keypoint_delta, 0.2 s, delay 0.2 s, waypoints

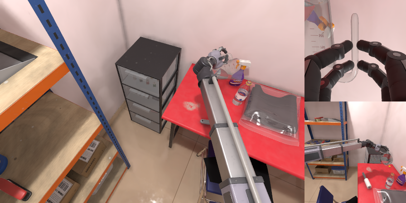R 376 624 766, 65 31 70, -34 -71 62, 5, tips 19 -11 146, 18 10 146, -18 10 146, -18 -10 146. Camera 976, -3 81 59, 100 4 0

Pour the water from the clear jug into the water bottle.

R517499497494497506499503500t500508497i501486494m501487494r501518491
